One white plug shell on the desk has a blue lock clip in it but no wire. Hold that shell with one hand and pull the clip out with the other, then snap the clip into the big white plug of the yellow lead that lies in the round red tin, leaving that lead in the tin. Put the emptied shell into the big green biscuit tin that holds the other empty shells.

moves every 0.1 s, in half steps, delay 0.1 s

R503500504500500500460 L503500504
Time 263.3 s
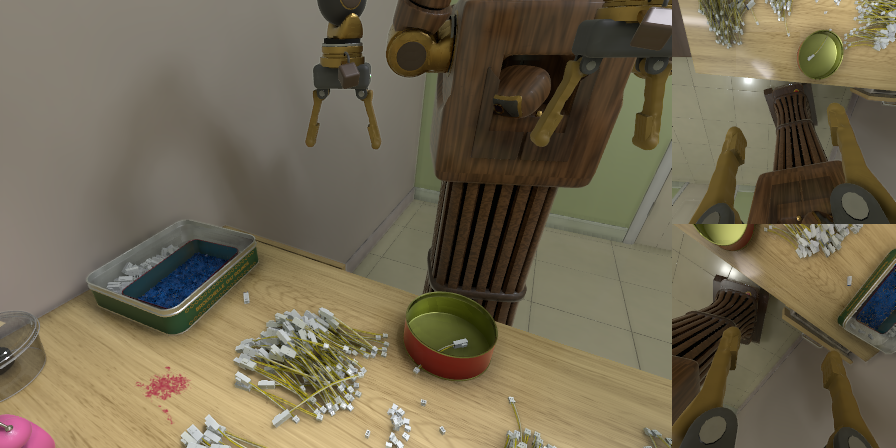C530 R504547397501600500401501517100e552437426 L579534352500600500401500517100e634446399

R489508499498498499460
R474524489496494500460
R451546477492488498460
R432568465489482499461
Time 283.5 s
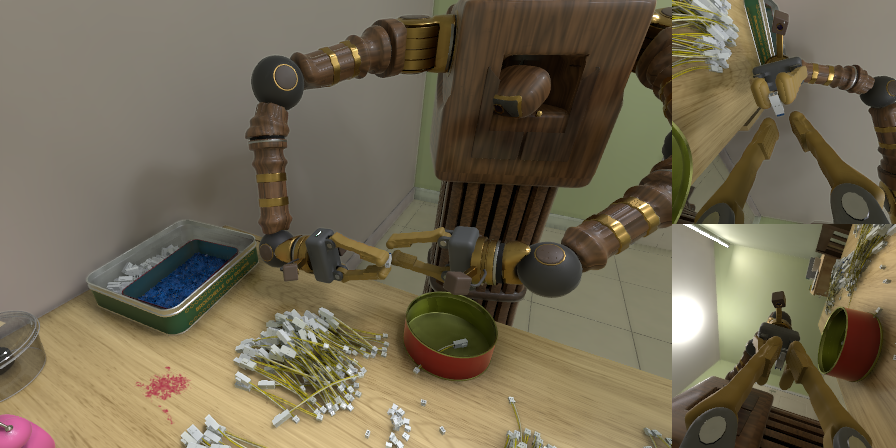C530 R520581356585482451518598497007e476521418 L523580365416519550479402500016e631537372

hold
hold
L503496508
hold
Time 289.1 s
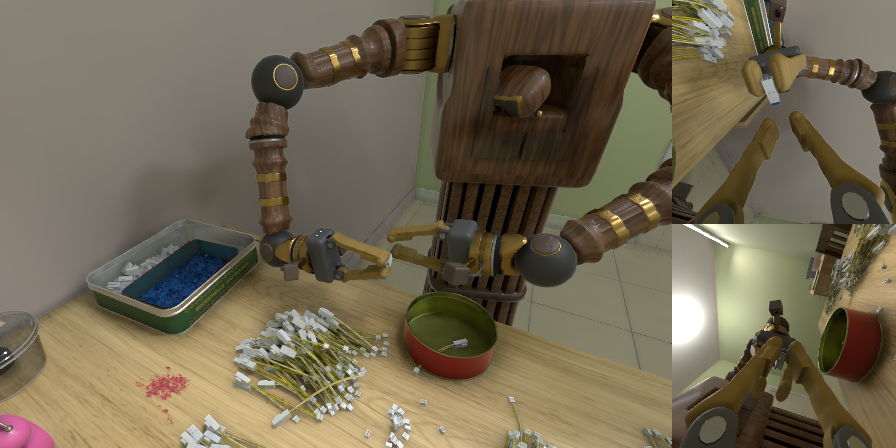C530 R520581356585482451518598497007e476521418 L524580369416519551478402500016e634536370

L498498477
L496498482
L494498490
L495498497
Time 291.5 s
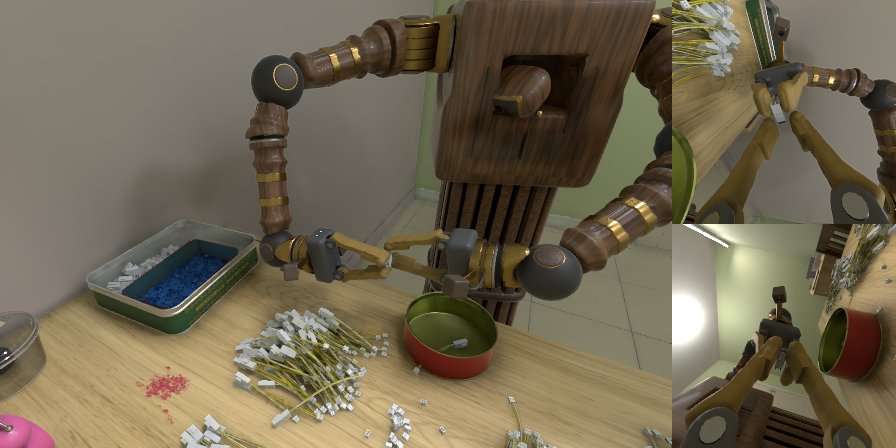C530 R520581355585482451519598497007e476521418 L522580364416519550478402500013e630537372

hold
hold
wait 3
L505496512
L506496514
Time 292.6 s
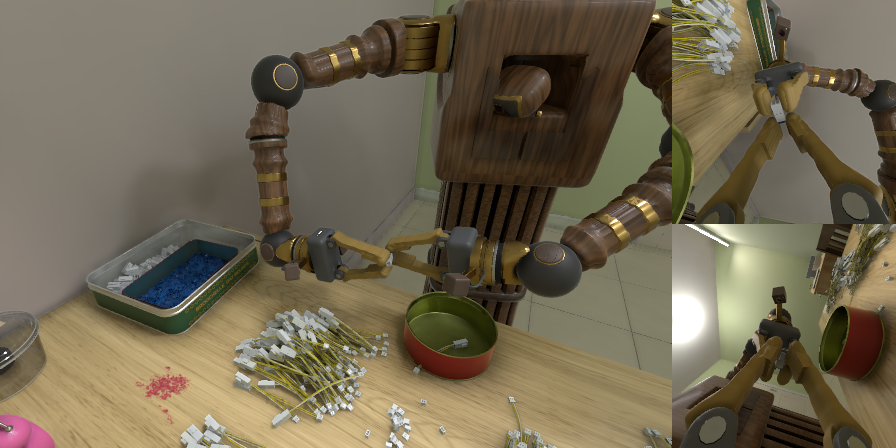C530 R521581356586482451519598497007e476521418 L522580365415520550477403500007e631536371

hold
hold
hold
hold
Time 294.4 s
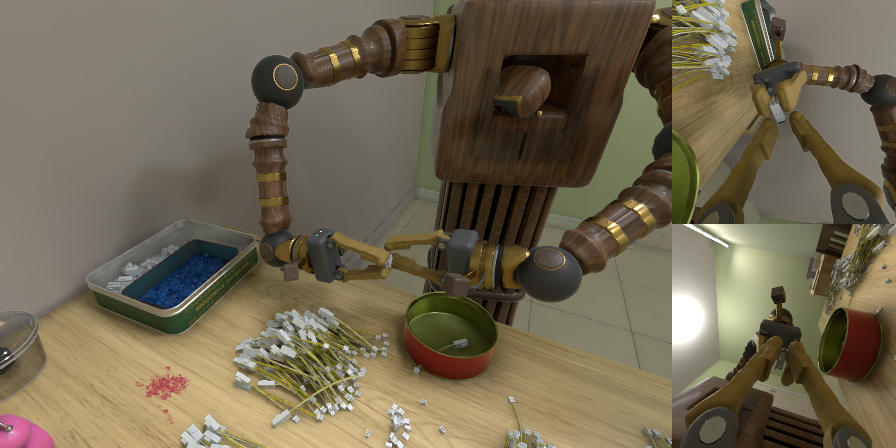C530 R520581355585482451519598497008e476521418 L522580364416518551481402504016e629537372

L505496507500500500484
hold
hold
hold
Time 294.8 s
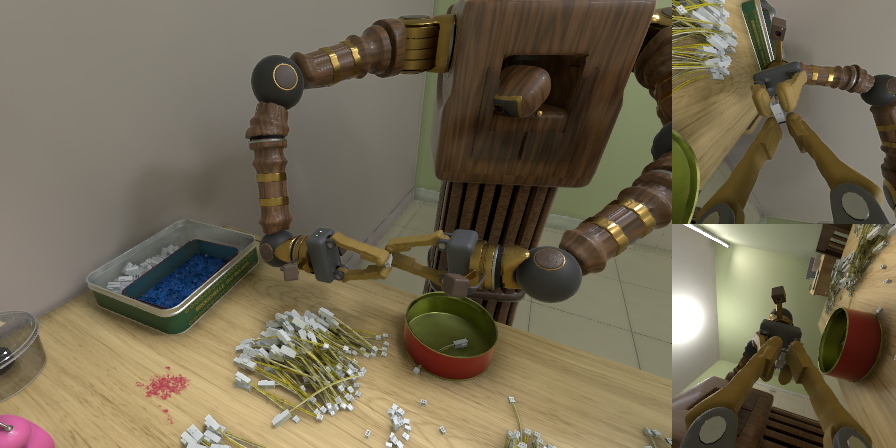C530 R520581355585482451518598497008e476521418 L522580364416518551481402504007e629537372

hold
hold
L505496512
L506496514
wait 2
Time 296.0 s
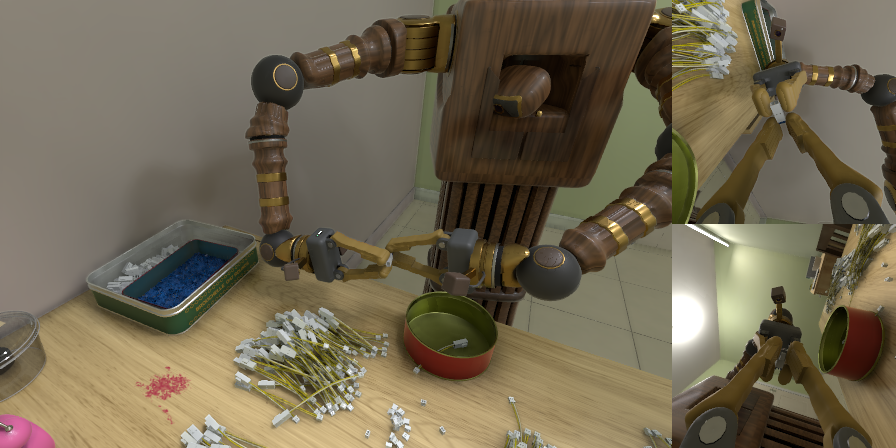C530 R520581356585482451519598497008e476521418 L522581365415518550481402504007e631537372

hold
hold
L505496516
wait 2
L505496516
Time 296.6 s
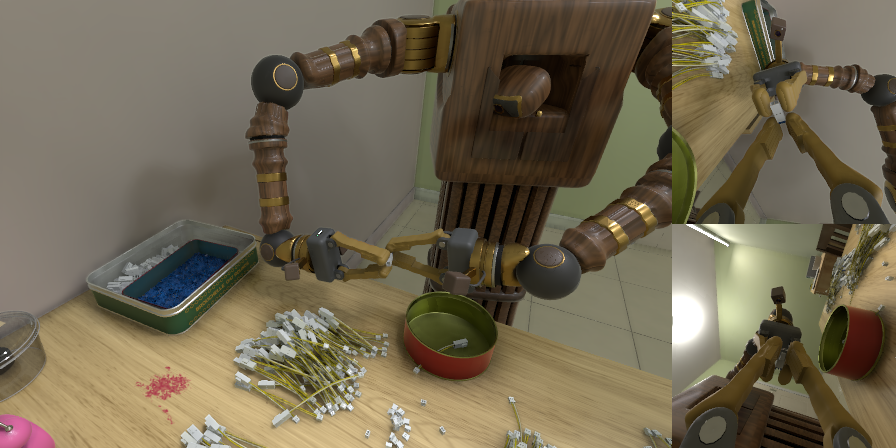C530 R521581356586482451519598497008e476521418 L522581365415518550481402504007e631537371

hold
hold
L504496518
hold
L506496519
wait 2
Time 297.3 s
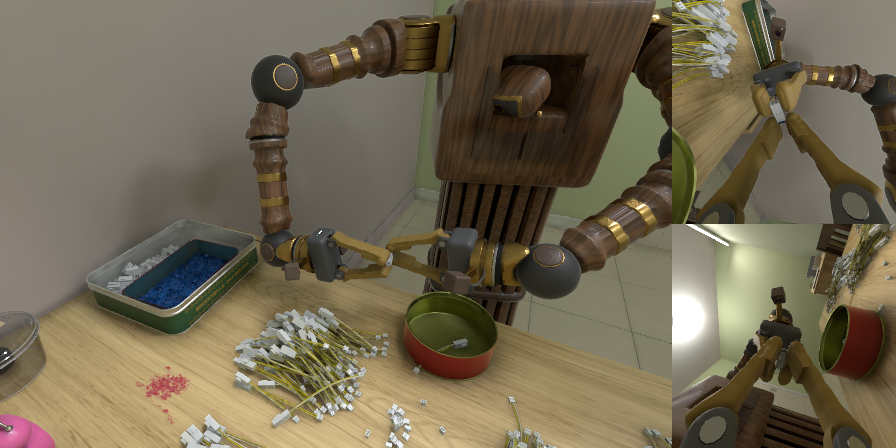C530 R521581356586482451519598497008e476521418 L522581365415518550481402504007e631537371

hold
hold
hold
L504496502497498489517
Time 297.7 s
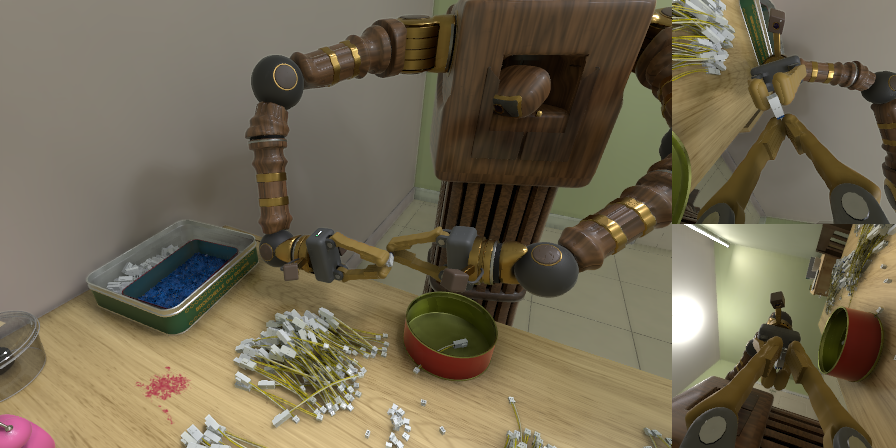C530 R520581356585482451518598497006e476521418 L523580367416518551481402504000e632537371

L503498499495498479500
L503498495491498469500
L503498495491500466500
L501496494491500464500
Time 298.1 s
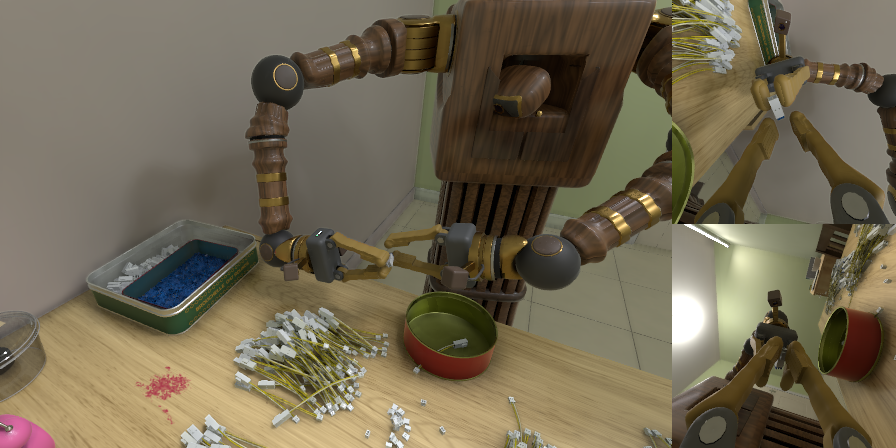C530 R520581355585482451519598497006e476521418 L523581366418528549471404506017e631530369

L504496493491500466500
L505498496493500474500
hold
hold
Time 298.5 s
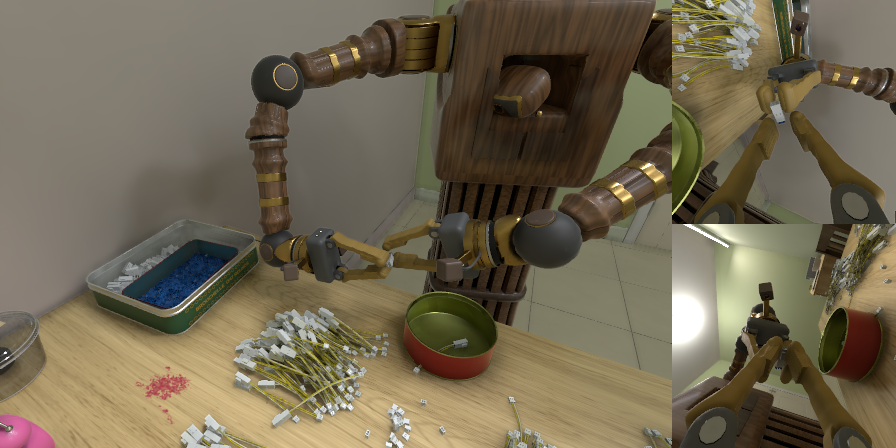C530 R520581356585482451519598497006e476521418 L522581364424543548456411510017e627523369

hold
L504498506
hold
hold
L504496506500500500483
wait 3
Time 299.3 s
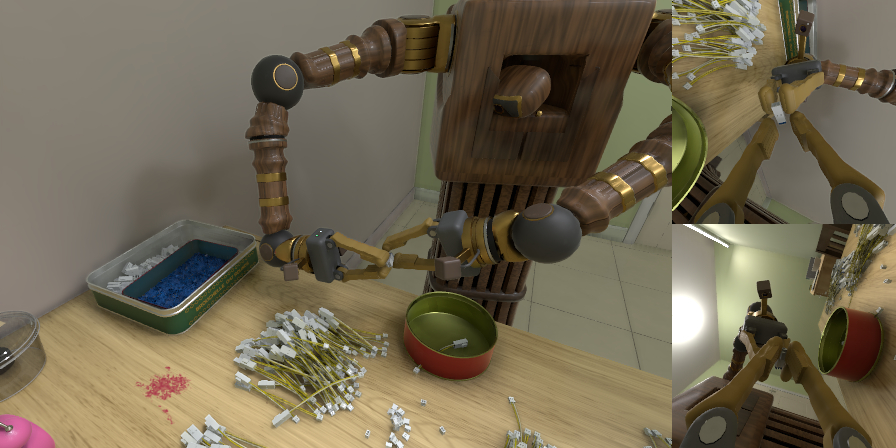C530 R520581355585482451519598497006e476521418 L522580364425545548454412511017e627522369

L504498506
hold
hold
hold
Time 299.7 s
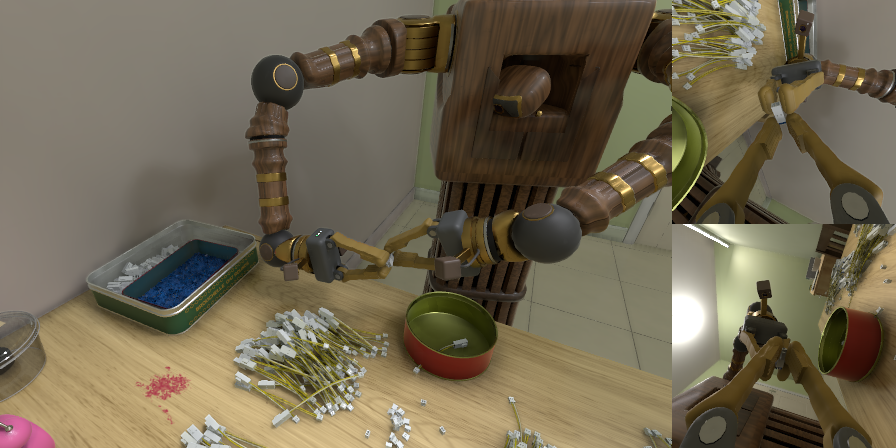C530 R520581355585482451518598497006e476521418 L522580364425545548454412511008e627522369

hold
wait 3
R500498504500500500511
hold
hold
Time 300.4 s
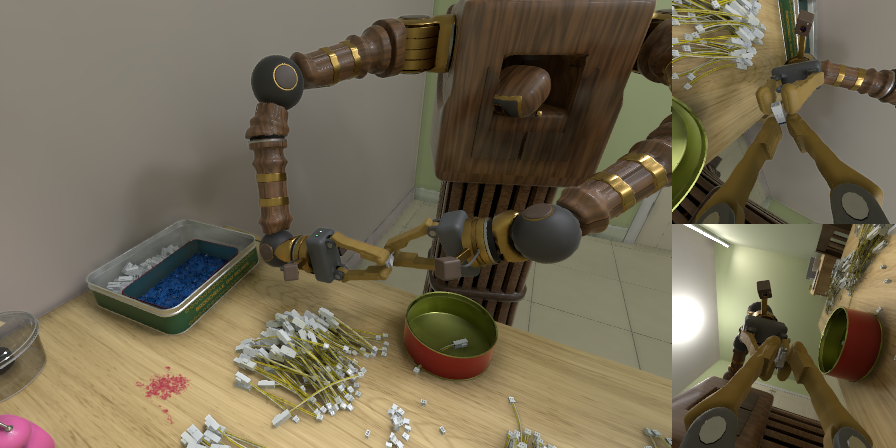C530 R520581356585482451519598497017e476521418 L522581364425545548454412511008e627522369

hold
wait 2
L501498507501500512500
L500498509504500522500
L497498510507500530500
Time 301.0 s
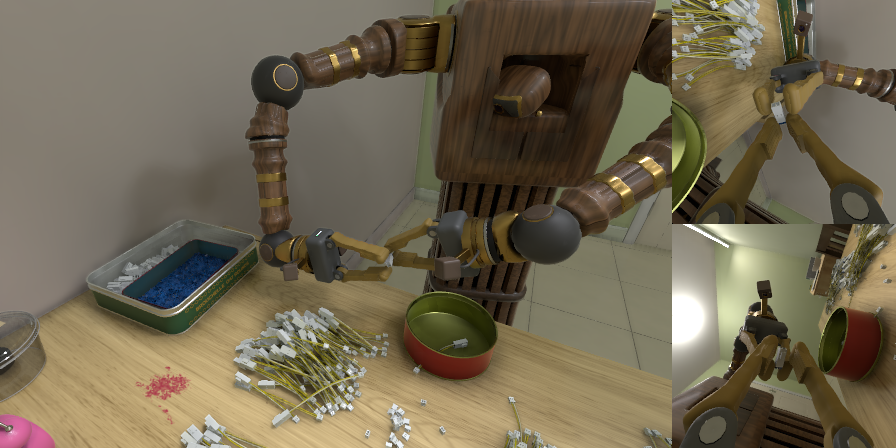C530 R520581356585482451519598497017e476521418 L522581364423541548458410510008e627524369

L498496508509498536500
L498496508509498536500
L500498509507500535500
L502498510505500525500
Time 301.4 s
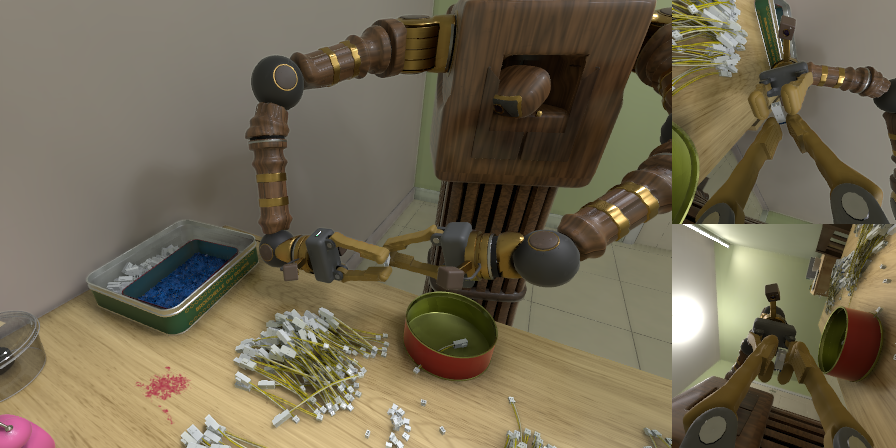C530 R520581356585482451519598497017e476521418 L521581364417524550475403506008e629534371

hold
hold
hold
hold
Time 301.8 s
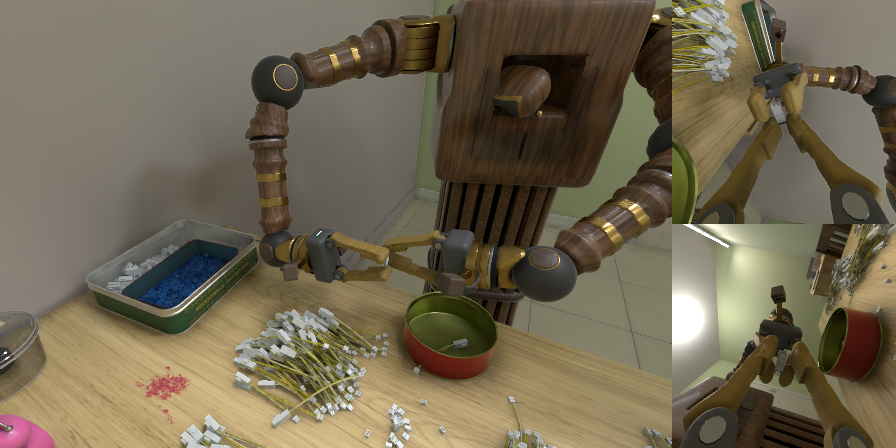C530 R520581356585482451519598497017e476521418 L521581364415518550482402504008e628537373

R501498503500500500483
hold
hold
hold
hold
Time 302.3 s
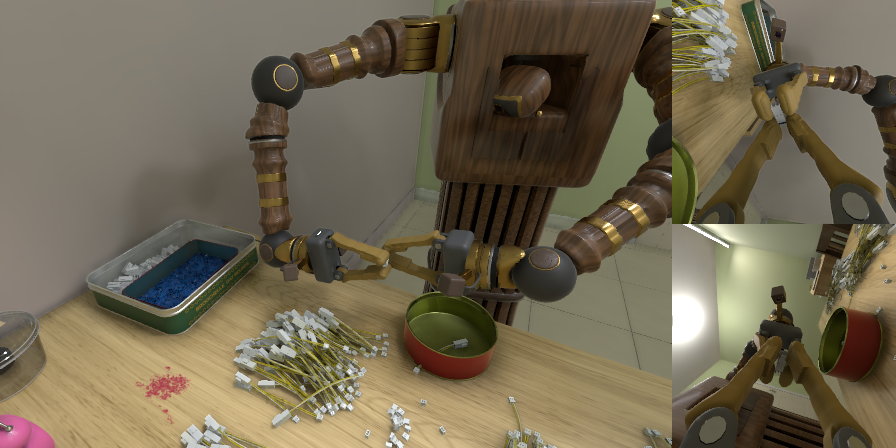C530 R520581355585482451519598497008e476521418 L521581364415518550482402504008e628537373

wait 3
L505494507499500502510
L505494507499500502507
hold
hold
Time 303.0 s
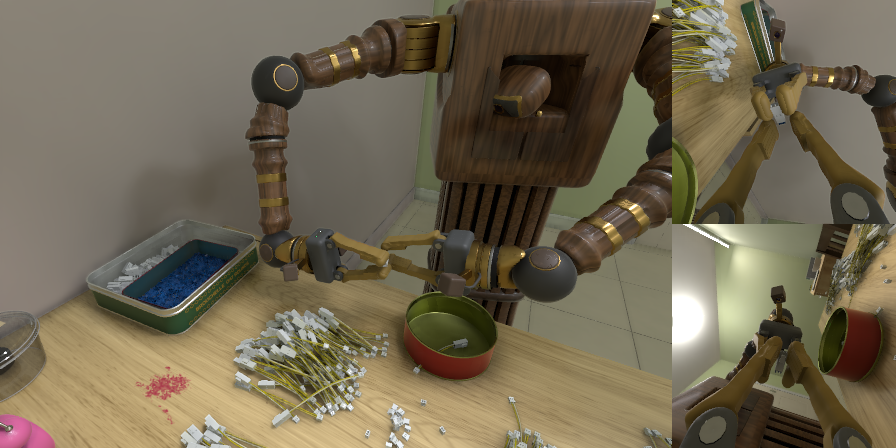C530 R520581355585482451519598497008e476521418 L521581364415518550482402505015e628538373

hold
L505496512
hold
hold
hold
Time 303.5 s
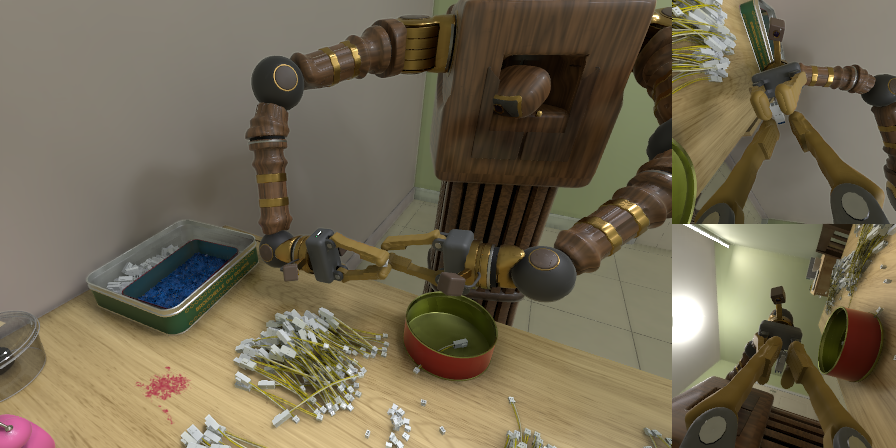C530 R520581355585482451519598497008e476521418 L521581365415518550482402505015e628538373

hold
L504498509
hold
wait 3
L507496508500498500485
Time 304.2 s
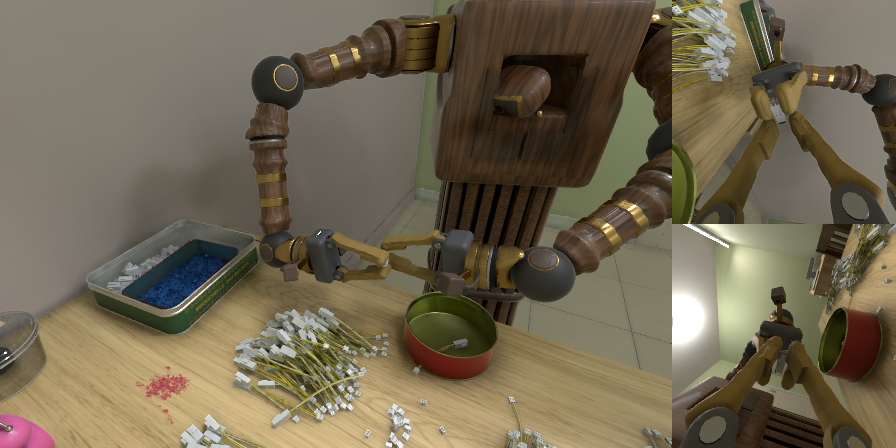C530 R520581355585482451519598497008e476521418 L521581365415518550482402505015e628538373

hold
hold
L505496507
hold
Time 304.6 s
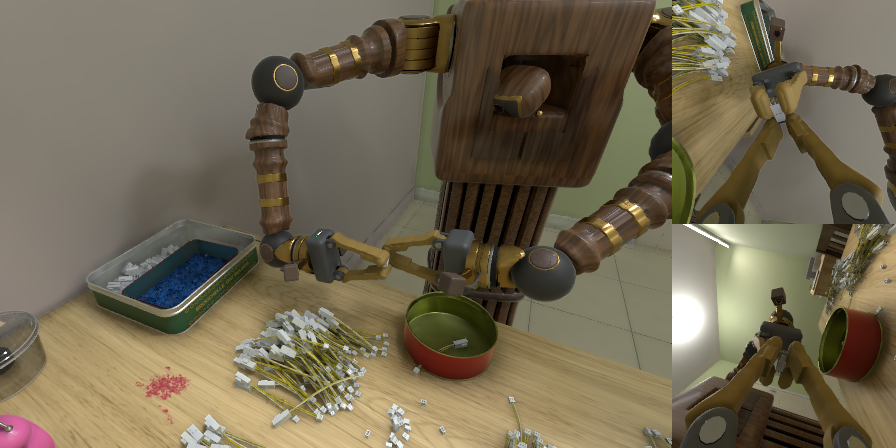C530 R520581355585482451519598497008e476521418 L521581365415518550482402505007e629538373

hold
R500498504500500500510
hold
hold
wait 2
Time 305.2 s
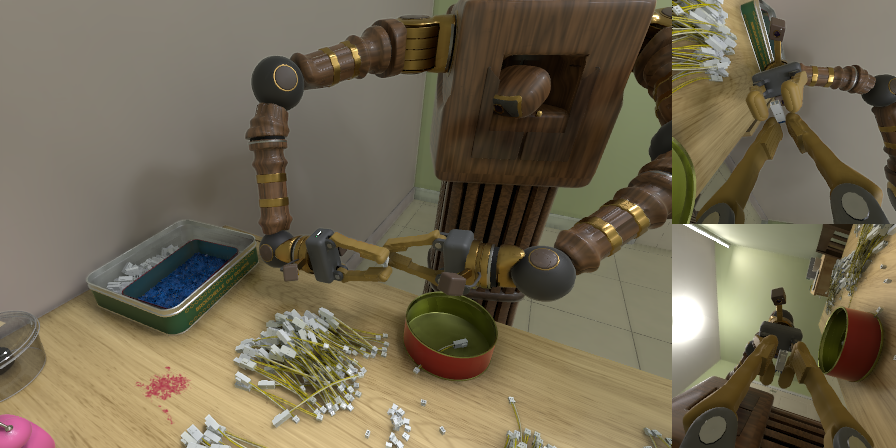C530 R520581356585482451519598497018e476522418 L521581365415518550482402505007e629538373

hold
R485502503500496504500 L503498508499498497500
R470506505502490510500 L500502509499492497500
R465512507506480523500 L496510512499484493500
R470514507510468537500 L493518514498474490500
R483514507510460550500 L491524513497466487500
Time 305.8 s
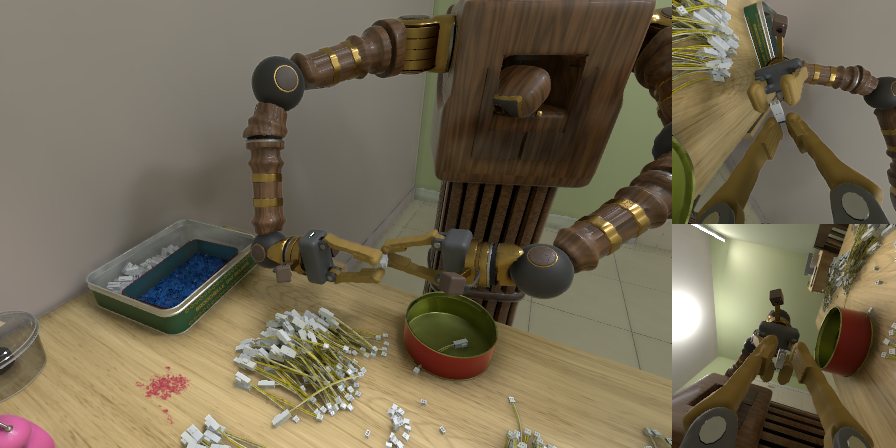C530 R516582356589488456513599499018e477520417 L520582366413519546480402504007e632538371

R492516507510454559500 L490526515497460485500
R500516509507452564500 L490528515497458483500
R503518508505450565500 L489530517499458484500
R504518509500450565500 L490532515499458484500
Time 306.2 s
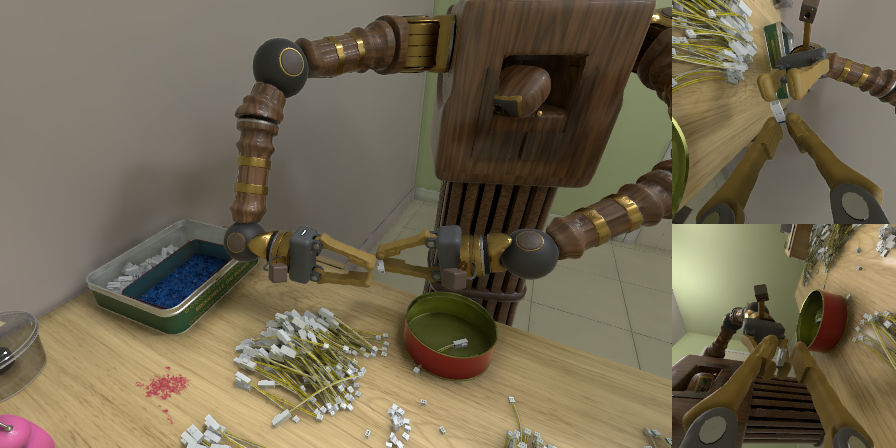C530 R515585357596519479482598504018e481510410 L518586367407527527472404500007e637539370

R506520510496448565500 L488534514501458485500
R507522513491448565500 L489536512502456483500
R509524514487448565500 L489538512502456483500
R508528515483448563500e584458437 L488538514504456484500
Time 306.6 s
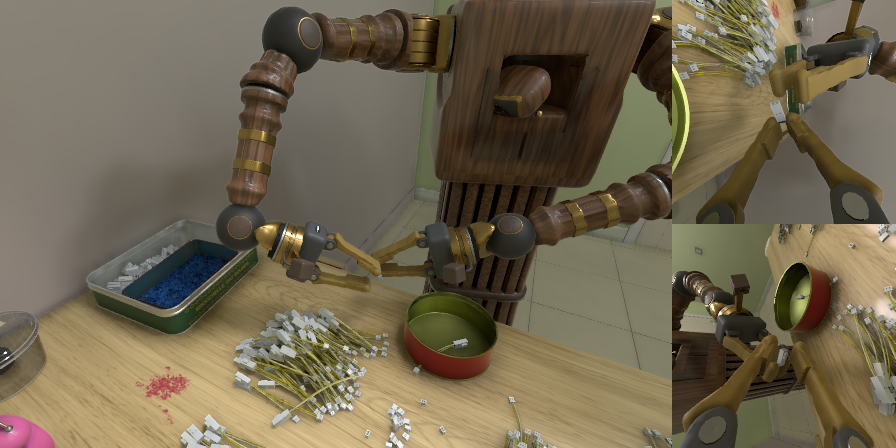C530 R516589358586551504450586492018e489500402 L516592369406535505465407492007e638544372

R507532517480448562500 L488542514504456484500
R507540522477446558500 L488548514506454485500
R506546523475444553500 L489554512506452483500
R505552525480450539500 L492556512506456485500
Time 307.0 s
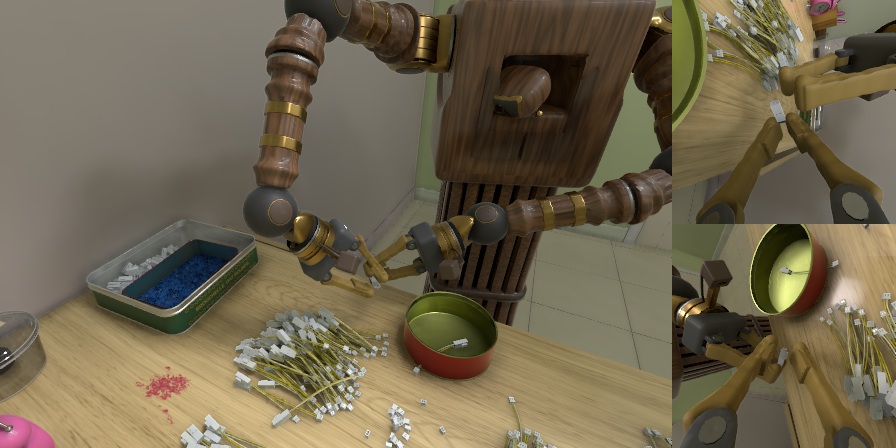C530 R517595360562576518431564467018e500490396 L514599370411543485460410481007e634553378

R503554524487460525500 L493552510505464487500
R502548519494474512500 L495544509504476493500
R502540514 L499536506503486495500
R502524510 L500522504
